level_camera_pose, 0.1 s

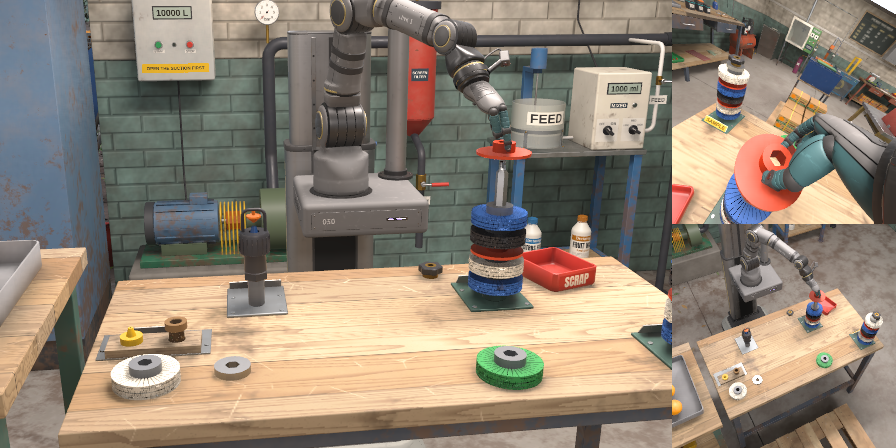R 296 256 1290, 33 94 2, 5 0 -100, 22, tips 13 14 105, 13 61 105, 5 38 53. Base. Camera 559, 0 30 95, 100 0 0
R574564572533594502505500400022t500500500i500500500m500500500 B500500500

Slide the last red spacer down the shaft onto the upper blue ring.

R574566572533594501505500400007t501517496i502483496m500500501
